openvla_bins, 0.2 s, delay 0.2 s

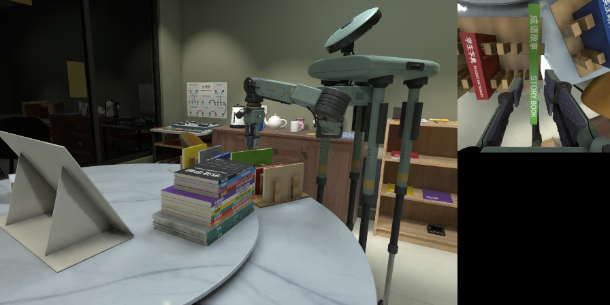R 104 -38 1252, -1 98 21, -48 -19 86, 33. Base. Camera 379, 1 -98 -21

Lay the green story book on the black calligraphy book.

128 136 129 128 128 128 70 128 128 128
